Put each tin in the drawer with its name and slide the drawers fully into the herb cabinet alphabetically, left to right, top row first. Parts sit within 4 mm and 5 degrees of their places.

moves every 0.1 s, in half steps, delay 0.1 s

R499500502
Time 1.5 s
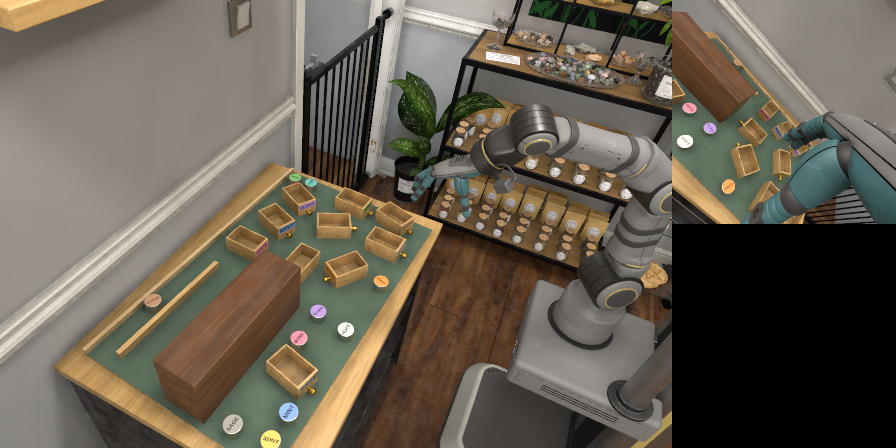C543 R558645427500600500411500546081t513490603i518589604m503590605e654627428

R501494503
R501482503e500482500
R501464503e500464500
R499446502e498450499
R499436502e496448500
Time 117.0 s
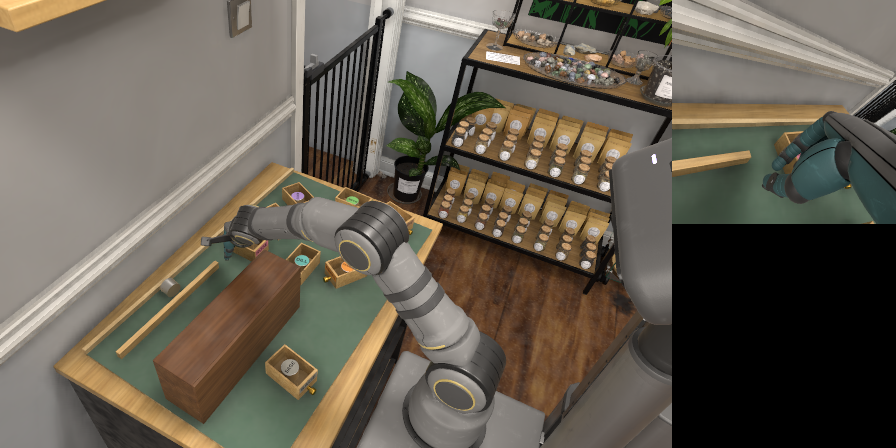C543 R450709450477597495481500598000t513530604i513548605m506537562e521626383

Rt500504500i501496500
Rt500496500i500503500
R492500497500496500500t500489500i499512500
R482500495501488498500t500484500i499517500
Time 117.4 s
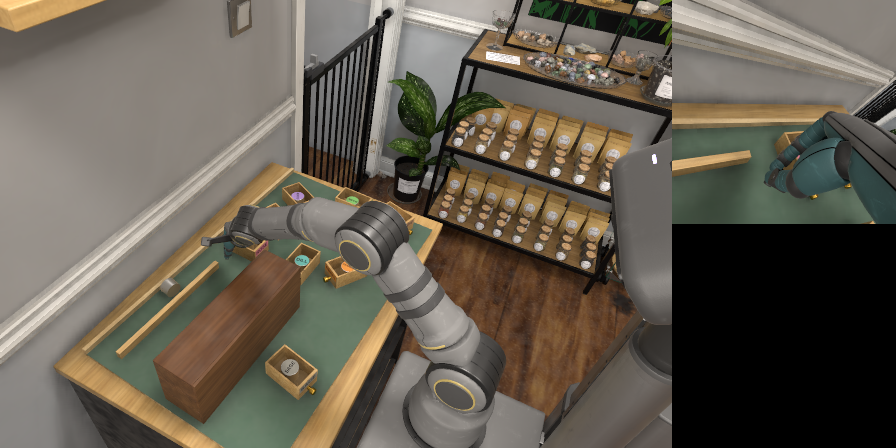C543 R450709450477597496480500598000t513532605i514546605m506537562e521626383

R464502489500478496500t500485500i499516500
R450506485502472494500
R436508480503464492500
R431512477503460492500
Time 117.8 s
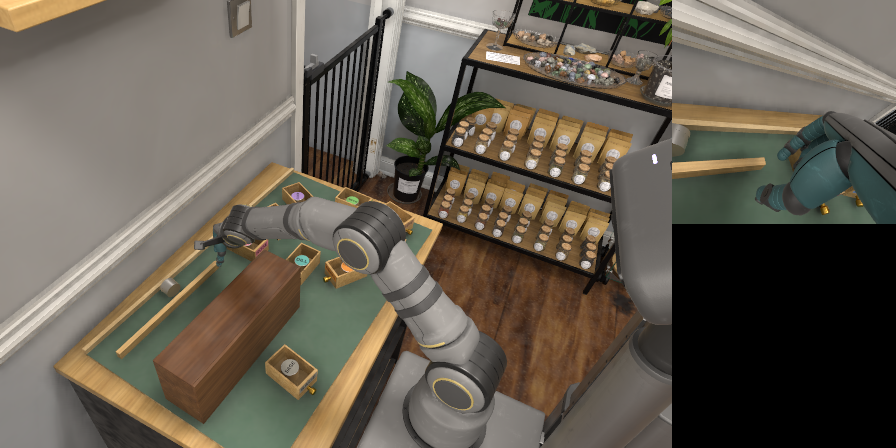C543 R444709448481598493468500595021t513516605i513563605m506537562e520628385

R430514476504458493500
R430516476504458493500
R429520478504458493500
R427524477504458493500
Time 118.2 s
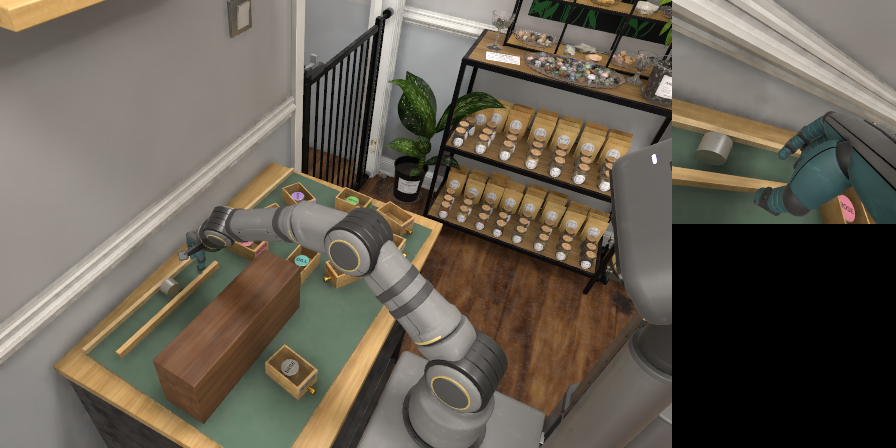C543 R432712444488599492445500584023t513515605i513564605m506537562e517635390

R431526477506460494500
R440526478505466496500
R454520482505474496500
R469514489504482498500
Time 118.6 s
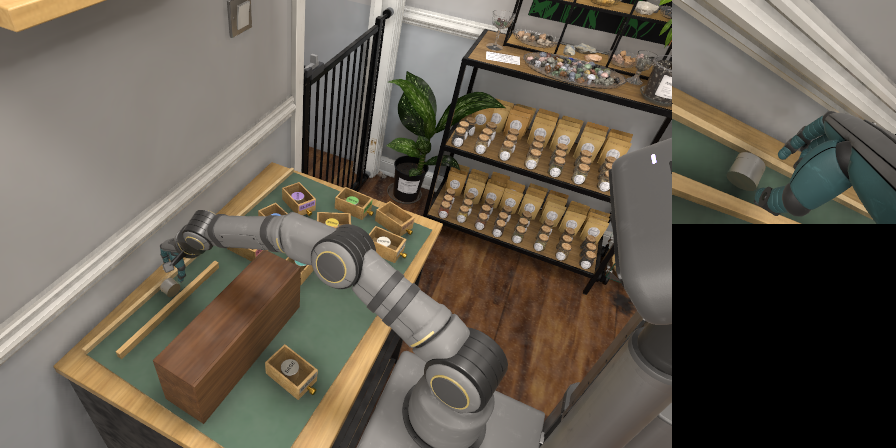C543 R419717440494600493427500568023t513515605i513564605m506537562e511650394

R482506495
hold
R498500499499498502500
hold
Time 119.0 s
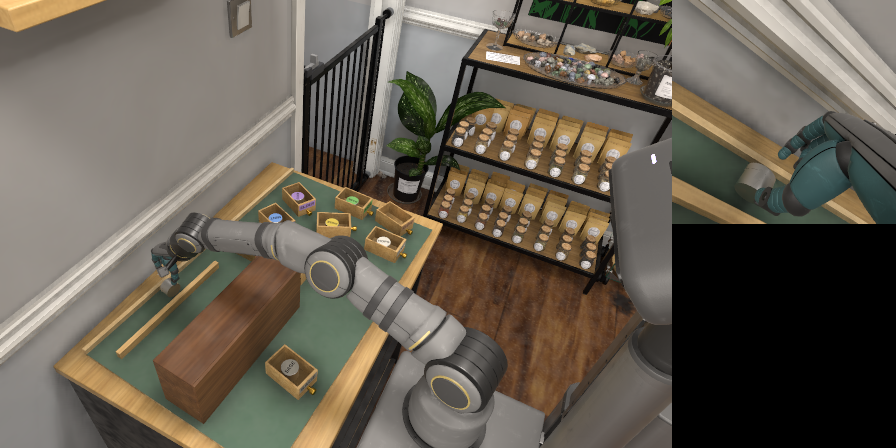C543 R417718439495600494424500565023t513515605i513564605m506537562e510654394

hold
hold
R502510501
R503520502
R503532502
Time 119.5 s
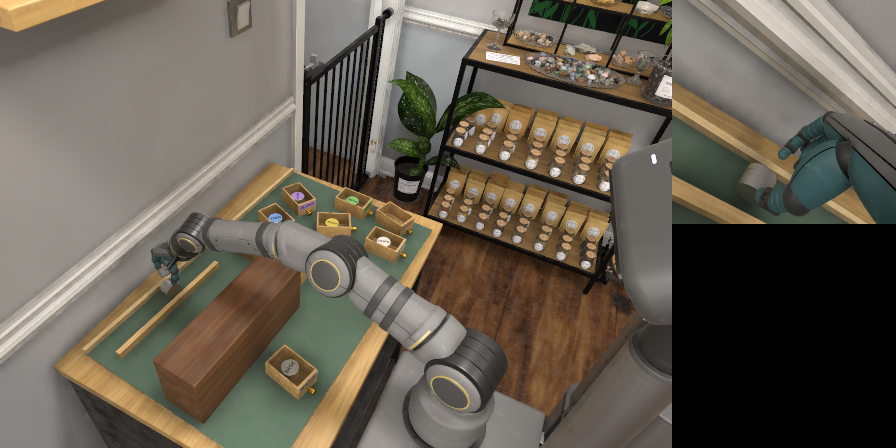C543 R417719439494600493423500564023t513515605i513564605m506537562e510654394

R503532502
R502528501
R500518500
R500510500
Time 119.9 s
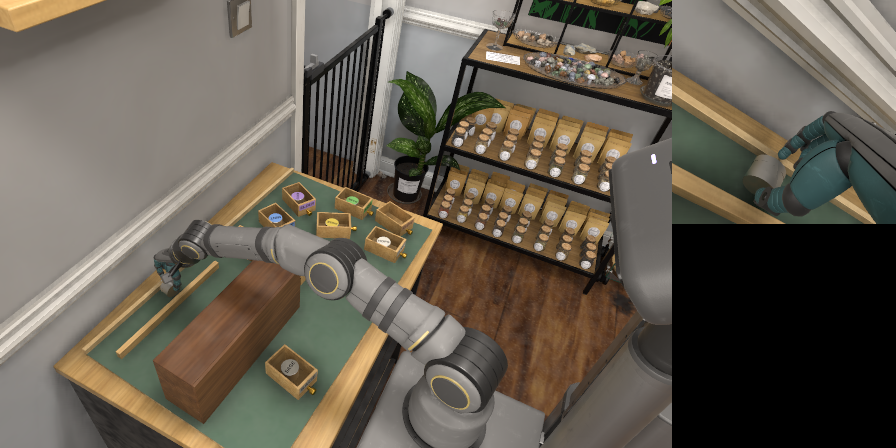C543 R418724439494600493423500564023t513515605i513564605m506537562e510657394

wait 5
R500498500
hold
hold
Rt500506500i500495500
R500500500
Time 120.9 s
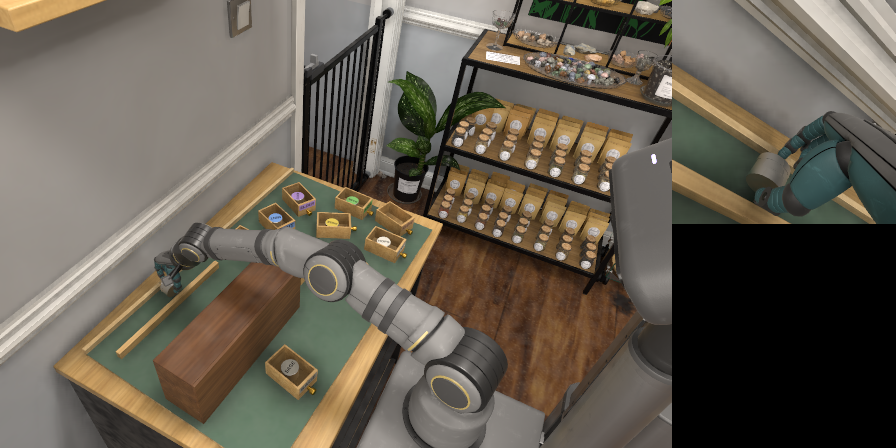C543 R417725439494600493423500564023t513515605i513564605m506537562e510657394

Ri500495500
Rt500505500i500494500
Rt500504500i500495500
Rt500504500i500494500
